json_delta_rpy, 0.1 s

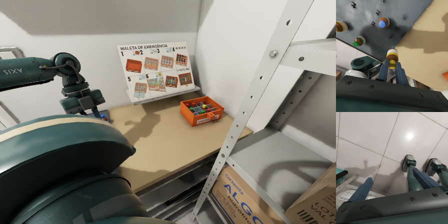R -104 -301 478, -1 0 -100, -31 95 0, 110. L 138 476 1017, 2 -27 -96, 100 6 0, 19. Base. Head 46 35. Camera 90 63 1314, 57 58 -58, 72 -70 0

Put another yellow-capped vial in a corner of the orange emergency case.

{"left": {"grip": 0.00}, "base": {"forward": 0.0, "left": 0.0, "turn_left": -1.3}}
